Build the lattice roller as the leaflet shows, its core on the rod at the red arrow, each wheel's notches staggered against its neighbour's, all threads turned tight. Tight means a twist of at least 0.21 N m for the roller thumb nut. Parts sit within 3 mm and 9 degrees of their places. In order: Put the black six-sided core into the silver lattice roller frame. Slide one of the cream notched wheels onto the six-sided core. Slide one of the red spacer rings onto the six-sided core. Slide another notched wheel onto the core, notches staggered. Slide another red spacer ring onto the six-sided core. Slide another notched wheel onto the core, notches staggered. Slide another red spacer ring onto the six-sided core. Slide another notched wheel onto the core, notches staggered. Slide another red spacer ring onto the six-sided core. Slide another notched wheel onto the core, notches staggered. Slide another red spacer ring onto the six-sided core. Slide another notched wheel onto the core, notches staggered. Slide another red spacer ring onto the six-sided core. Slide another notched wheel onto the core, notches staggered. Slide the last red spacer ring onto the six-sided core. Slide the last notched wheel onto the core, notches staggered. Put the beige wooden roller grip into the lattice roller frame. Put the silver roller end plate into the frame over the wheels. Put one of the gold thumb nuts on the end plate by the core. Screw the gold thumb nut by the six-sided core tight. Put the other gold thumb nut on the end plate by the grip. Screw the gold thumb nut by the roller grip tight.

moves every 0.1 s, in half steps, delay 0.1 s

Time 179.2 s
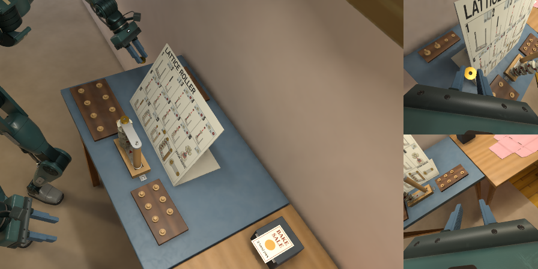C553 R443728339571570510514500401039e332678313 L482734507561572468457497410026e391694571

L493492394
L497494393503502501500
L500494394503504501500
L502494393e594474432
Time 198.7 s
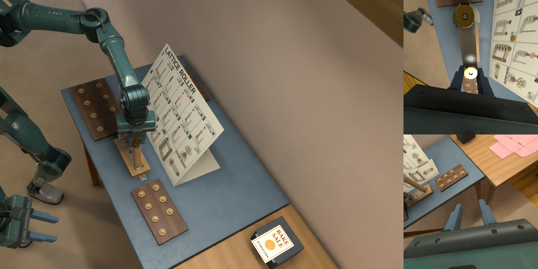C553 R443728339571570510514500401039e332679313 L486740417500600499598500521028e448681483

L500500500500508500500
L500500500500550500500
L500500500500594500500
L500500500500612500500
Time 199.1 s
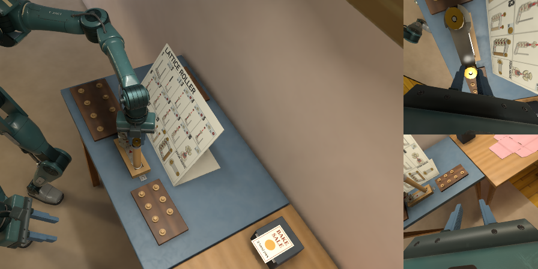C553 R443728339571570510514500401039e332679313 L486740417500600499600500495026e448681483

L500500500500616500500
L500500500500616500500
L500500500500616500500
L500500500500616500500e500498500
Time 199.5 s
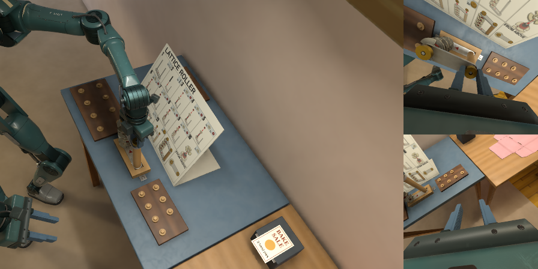C553 R443728339571570510514500401039e332679313 L486740417500600499559499419026e449683483

L500500500500616500500
L500500500500616500500
L501500502500618500500
L501500502500616500500
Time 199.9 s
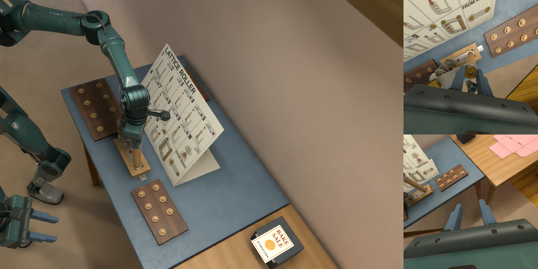C553 R443728339571570510514500401039e332678313 L486740417500600499474499403026e449683483

L500500500500616500500
L500500500500616500500
L500500500500616500500
L500500500500614500500
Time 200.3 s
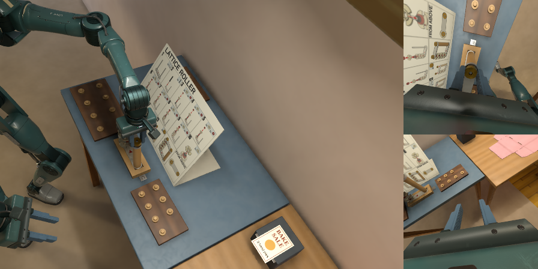C553 R443728339571570510514500401039e332678313 L486740417500600499408500460026e449684483

L500500500500616500500
L500500500500616500500
L500500500500616500500
L500500500500616500500
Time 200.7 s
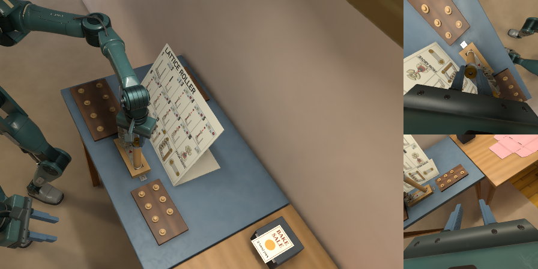C553 R443728339571570510514500401039e332678313 L486740417500600499411500545026e449685483

L500500500500618500500
L500500500500616500500
L499500498500616500500
L499500498500618500500
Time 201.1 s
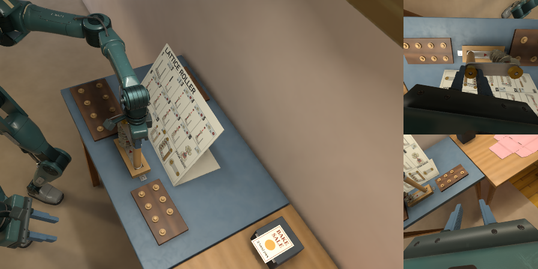C553 R443728339571570510514500401039e332678313 L486740417500600499479501598026e449686483

L499500498500618500500
L500500500500616500500
L500500500500608500500
L500500500500568500500
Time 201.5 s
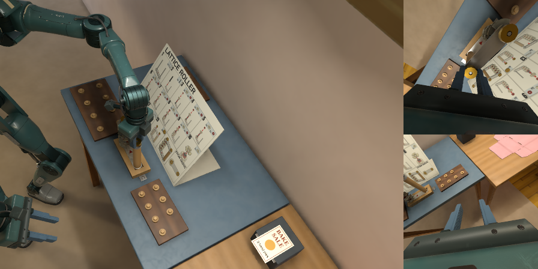C553 R443728339571570510514500401039e332678313 L486740417500600499563501578026e449686483

hold
hold
L500500500500500500500
L500500500500492500512
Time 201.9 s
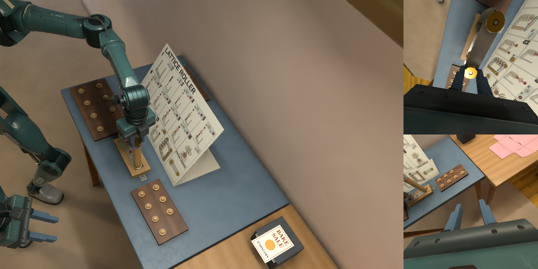C553 R443728339571570510514500401039e332678313 L486740417500600499576501565026e449687483

L500500500500452500500
L500500500500406500500e501494497
L500500500500386500500
L500500500500386500500
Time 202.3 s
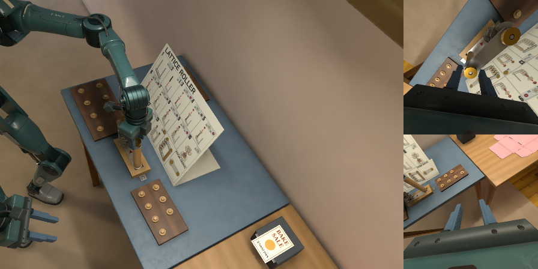C553 R443728339571570510514500401039e332678313 L486740417500600499538501593038e449686483

L500500500500384500500
L500500500500384500500
L500500500500384500500
L500500500500382500500
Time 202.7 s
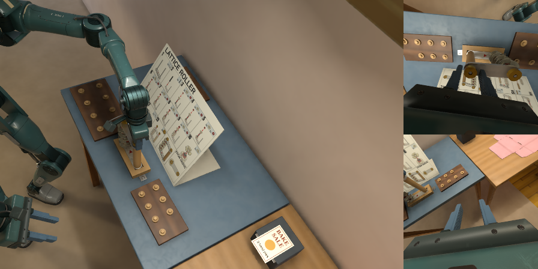C553 R443728339571570510514500401039e332678313 L486740417500600499462501593038e449686483

L500500500500384500500e498492501
L500500500500384500500
L500500500500384500500
L500500500500384500500
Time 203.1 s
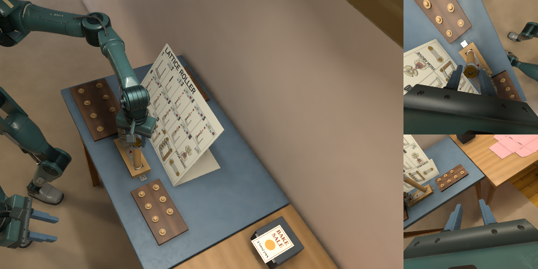C553 R443728339571570510514500401039e332679313 L486740417500600500402500518038e449685483

L500500500499382498500
L500500500499384498500
L501500502500384500500
L500500500500384500500
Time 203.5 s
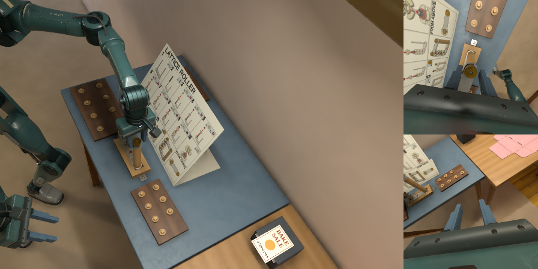C553 R443728339571570510514500401039e332679313 L486740417500600499418500443038e449684483

L499500498500384500500
L499500498500384500500
L500500500500384500500
L501500502500384500500e499488498
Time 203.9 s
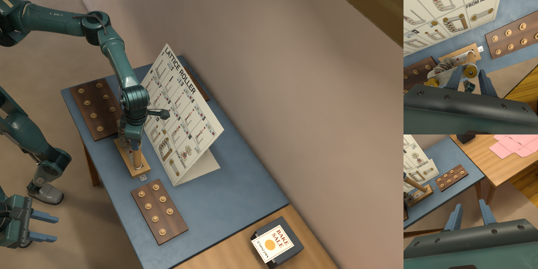C553 R443728339571570510514500401039e332679313 L486740417500600499504499400038e449684483

L501500502500384500500
L500500500500384500500
L500500500500384500500
L500500500500386500500
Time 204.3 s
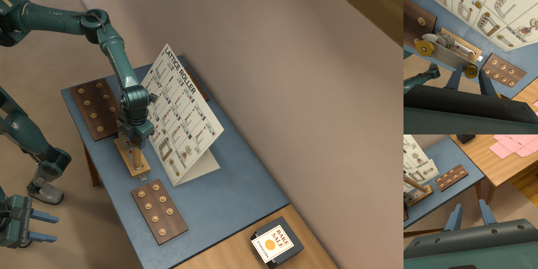C553 R443728339571570510514500401039e332679313 L486740417500600499580499440038e449682483

L500500500500384500500
L500500500500390500500
L500500500500432500500
L500500500500478500500
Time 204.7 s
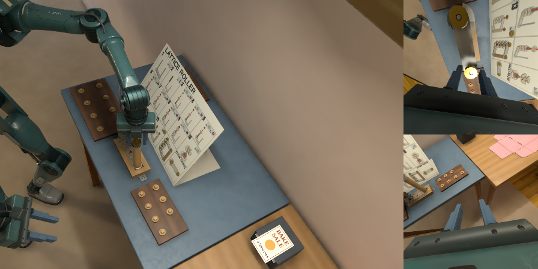C553 R443728339571570510514500401039e332679313 L486740417500600499599500511038e448681482

hold
hold
L500500500500500500462
hold
hold
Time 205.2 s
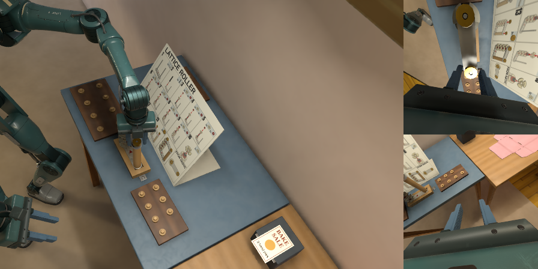C553 R443728339571570510514500401039e332679313 L486740417500600499598500521034e448681482

hold
L500500500500526500500
L500500500500574500500
L500500500500606500500
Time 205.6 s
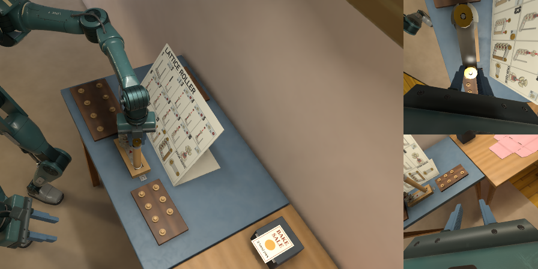C553 R443728339571570510514500401039e332679313 L486740417500600499599500513028e448681482

L500500500500616500500
L500500500500616500500
L500500500500616500500
L500500500500616500500
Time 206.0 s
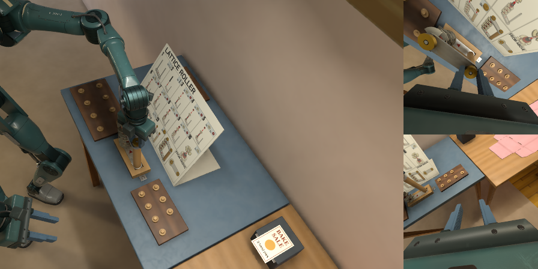C553 R443728339571570510514500401039e332679313 L486740417500600499582499443028e449682483

L500500500500614500500
L500500500500616500500
L500500500500618500500
L500500500500616500500
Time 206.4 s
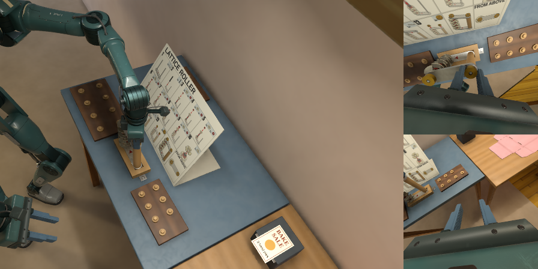C553 R443728339571570510514500401039e332679313 L486740417500600499496499400028e449683483

L500500500500616500500
L500500500500616500500
L500500500500614500500
L500500500500616500500
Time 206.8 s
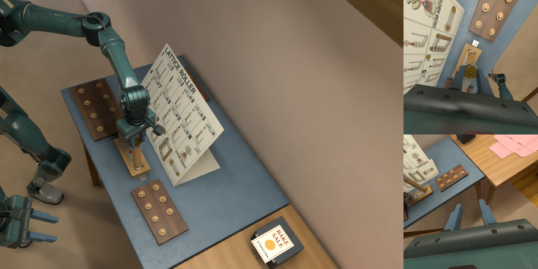C553 R443728339571570510514500401039e332679313 L486740417500600499420499440028e449685483

L500500500500616500500
L500500500500616500500
L500500500500616500500e501498497
L500500500500616500500
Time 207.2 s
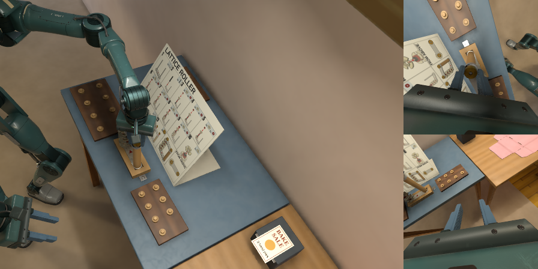C553 R443728339571570510514500401039e332679313 L486740417500600499403500524028e449686483

L500500500500616500500
L499500498500616500500
L499500498500616500500
L500500500500616500500
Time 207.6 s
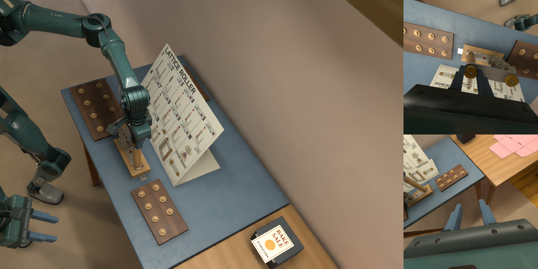C553 R443728339571570510514500401039e332678313 L486740417500600499458501591028e449686483

L500500500500618500500
L500500500500616500500
L500500500500616500500
L500500500500590500500
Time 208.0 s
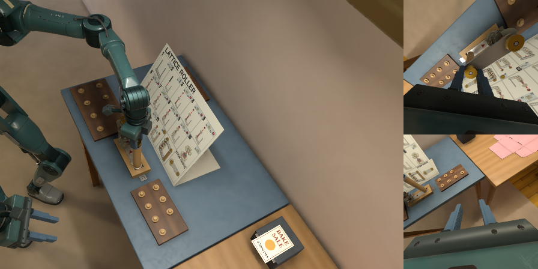C553 R443728339571570510514500401039e332678313 L486740417500600499545501590028e449686483

L500500500500542500500
L499500498500510500500
hold
hold
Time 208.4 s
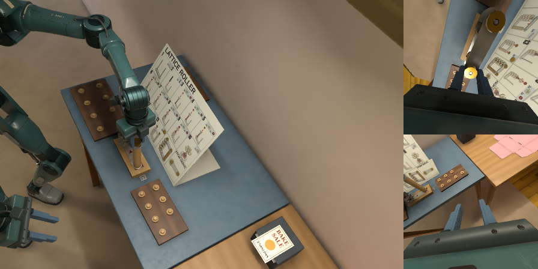C553 R443728339571570510514500401039e332678313 L486740417500600499576500565028e449687483

L500500500498450501510
L500500500498400501500
L500500500500384500500
L500500500500384500500
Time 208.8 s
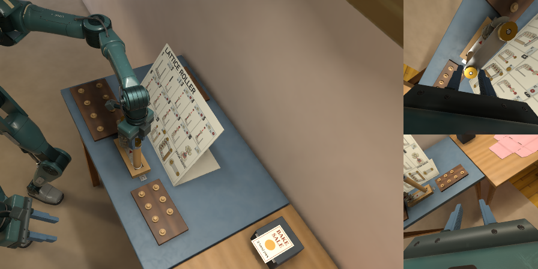C553 R443728339571570510514500401039e332678313 L486740417500600499548501588038e449687483

L500500500500384500500e501492497
L500500500500384500500
L500498500500384500500
L500500500500384500500
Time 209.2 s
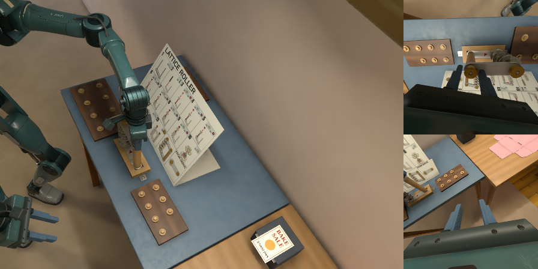C553 R443728339571570510514500401039e332678313 L486740417500600499462501592038e449685483

L500500500500384500500
L500500500500384500500
L501500502500384500500
L500500500500384500500
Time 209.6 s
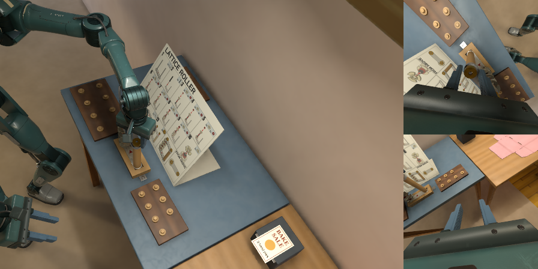C553 R443728339571570510514500401039e332678313 L486740417500600499408500539038e449685483

L500500500500384500500
L500500500500384500500
L500500500500384500500e498490501
L500500500500384500500
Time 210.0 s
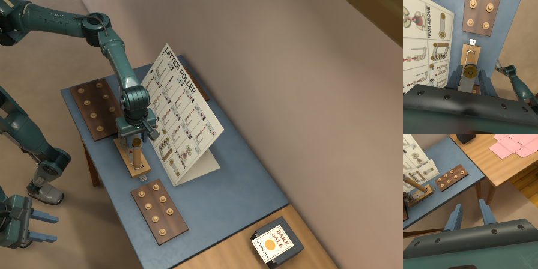C553 R443728339571570510514500401039e332678313 L486740417500600499412500452038e449685483

L500500500500384500500
L500500500500386500500
L501500502502386499500
L500500500502384499500
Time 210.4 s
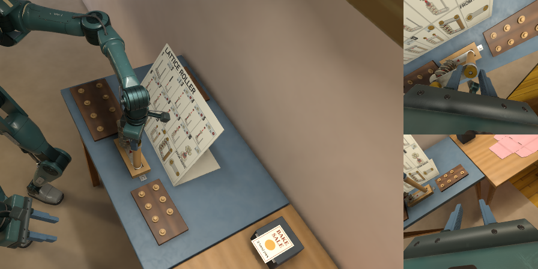C553 R443728339571570510514500401039e332678313 L486740417500600499492499400038e449683483

L500500500500384500500
L500500500500382500500
L500500500500382500500
L500500500500386500500
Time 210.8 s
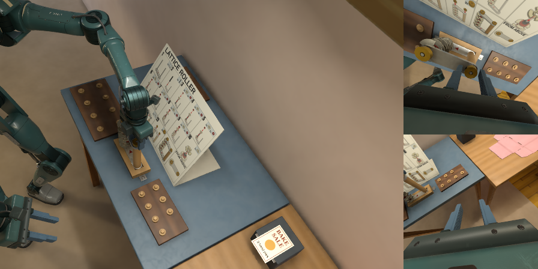C553 R443728339571570510514500401039e332678313 L486740417500600500573500432038e449682482

L500500500500384500500
L500500500500392500500
L500500500500432500500
L500500500500476500500
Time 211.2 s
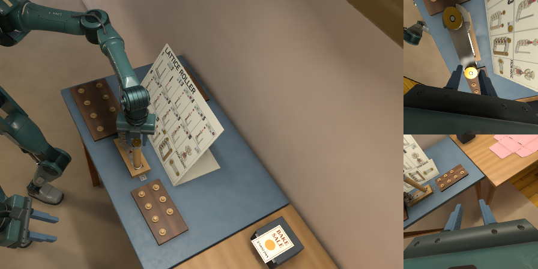C553 R443728339571570510514500401039e332678313 L486740417500600499599500511038e448682482

hold
hold
L500500500500502500462
hold
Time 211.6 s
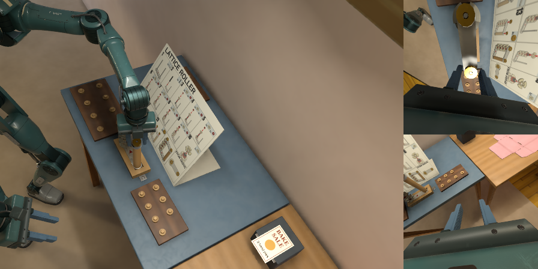C553 R443728339571570510514500401039e332678313 L486740417500600499598500521038e448682482

hold
hold
L500500500500508500500
L500500500500546500500
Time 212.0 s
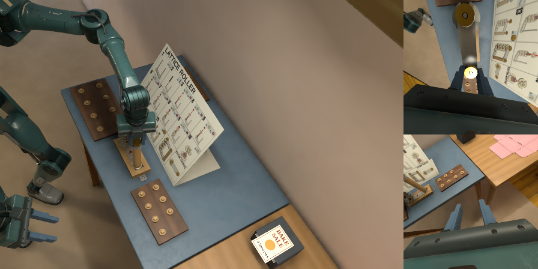C553 R443728339571570510514500401039e332678313 L486740417500600499598500520028e448682482

L500500500500586500500
L500500500500604500500
L500500500500608500500
L500500500500608500500
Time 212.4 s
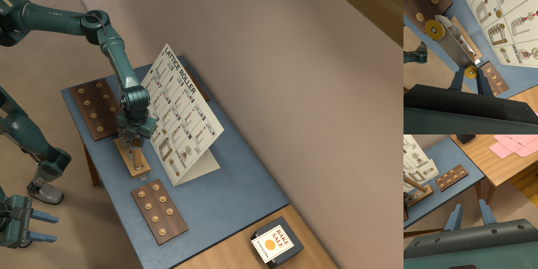C553 R443728339571570510514500401039e332678313 L486740417500600499590500457028e449682482

L501500502500610500500
L501500502500610500500
L500500500500608500500e498494501
L500500500500608500500
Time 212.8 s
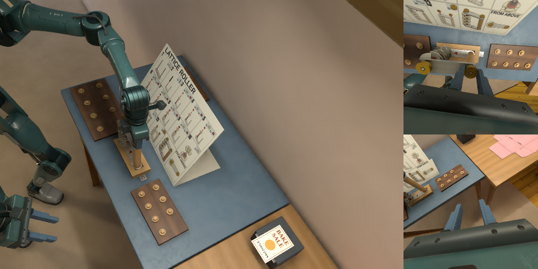C553 R443728339571570510514500401039e332678313 L486740417500600499528499404028e449684483

L500500500500608500500
L500500500500610500500
L500500500500610500500
L500500500500610500500
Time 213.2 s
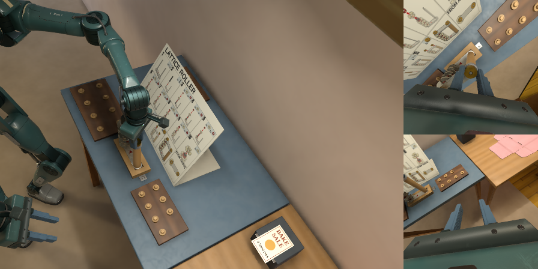C553 R443728339571570510514500401039e332679313 L486740417500600499448499414028e449683483

L502500499500610500500
L502500499500610500500
L500500500500610500500
L500500500500610500500
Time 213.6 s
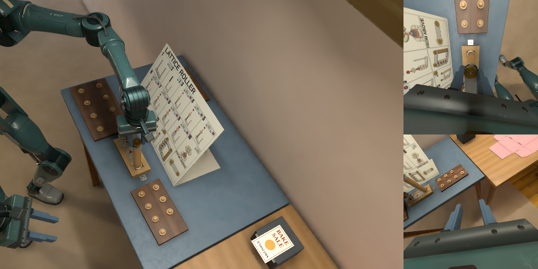C553 R443728339571570510514500401039e332679313 L486741417500600499402500481028e449684482

L500500500500608500500
L500500500500610500500
L499502498500612500500
L500502500500612500500
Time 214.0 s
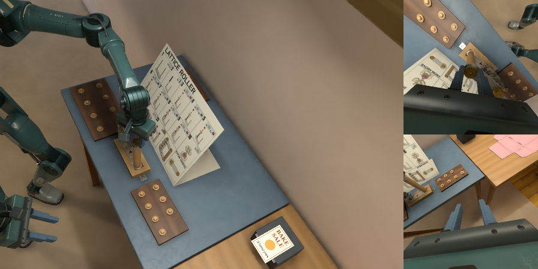C553 R443728339571570510514500401039e332679313 L486741417500600499419500559028e449685483

L500500500500612500500
L500500500500610500500
L500500500500602500500
L500500500500564500500
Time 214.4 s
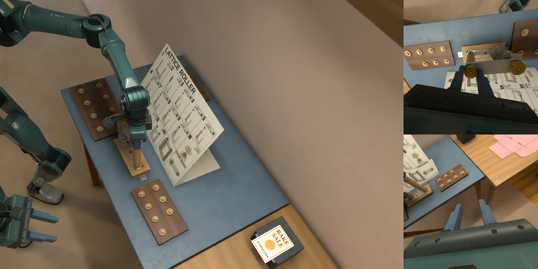C553 R443728339571570510514500401039e332679313 L486741417500600499489501599029e449686483

L499500498500524500500
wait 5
L499502498
hold
hold
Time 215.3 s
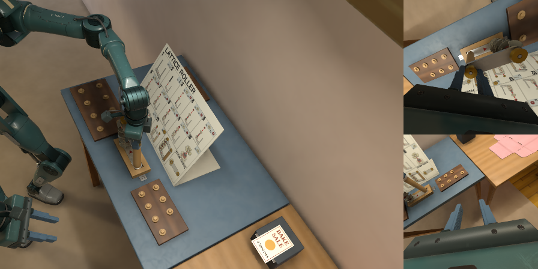C553 R443728339571570510514500401039e332679313 L486741417500600499508501600028e449686483

hold
L499502498498544501500
L499502498498588501500
L502500499500602500500
L501500497500596500500
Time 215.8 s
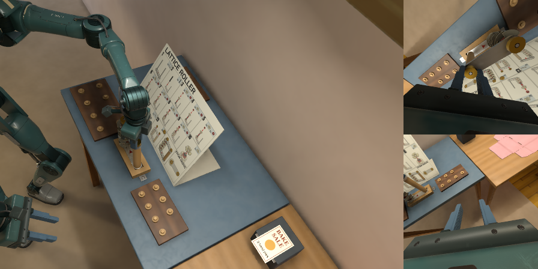C553 R443728339571570510514500401039e332679313 L486741417500600499540501592027e449687483

L499500498500560500500
L500500500498522501500
L500500500
L500500500500500500500
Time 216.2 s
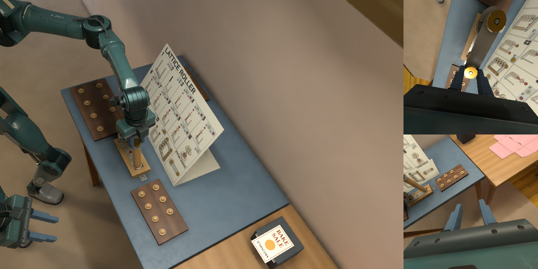C553 R443728339571570510514500401039e332679313 L486741417500600499576501565028e449687482

hold
hold
L500500500500450500510
L500500500500402500500
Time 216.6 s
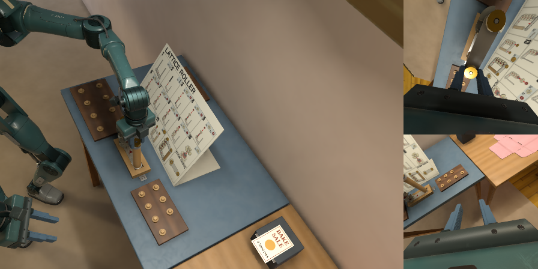C553 R443728339571570510514500401039e332679313 L486741417500600499577501564028e449687483

L500500500500388500500e501492497
L499500498498386501500
L499500498498386501500
L500500500498386501500
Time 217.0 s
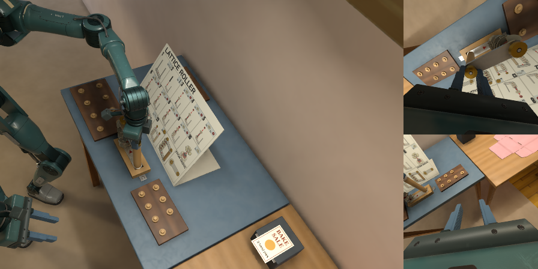C553 R443727339571570510514500401039e332678313 L486741417500600500518500598026e449686483

L500500500500384500500
L501500502500386500500
L500500500500386500500
L500500500500386500500
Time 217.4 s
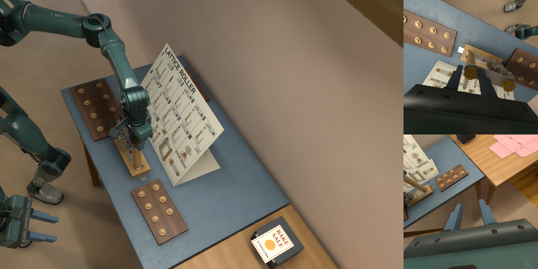C553 R443728339571570510514500401039e332678313 L486741417500600499428501570038e449686483

L500500500500388500500
L500500500500386500500
L500500500500386500500
L500500500500386500500e498490501
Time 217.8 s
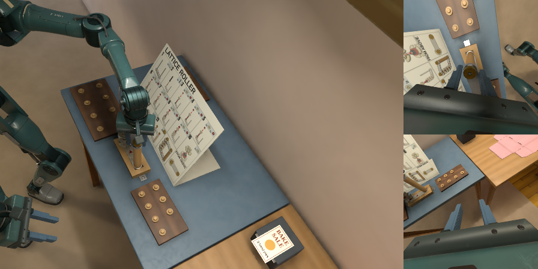C553 R443728339571570510514500401039e332678313 L486741417500600499401500489038e449685483

L500500500500386500500
L500500500500388500500
L500500500500386500500
L501500502500394500500
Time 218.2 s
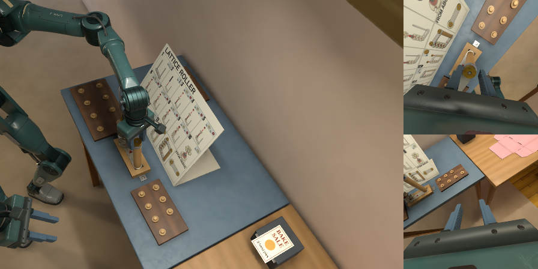C553 R443728339571570510514500401039e332678313 L486741417500600499444499417038e449684482

L500500500500436500500
L500500500500478500500
hold
hold
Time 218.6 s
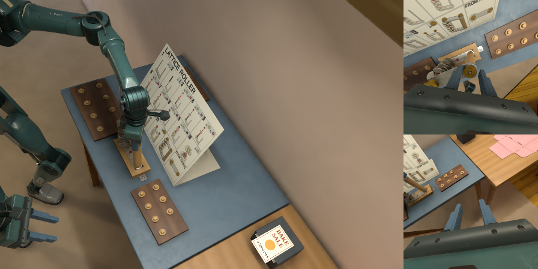C553 R443728339571570510514500401039e332678313 L486741417500600499491499400038e449683482

L500500500500502500462
hold
hold
hold
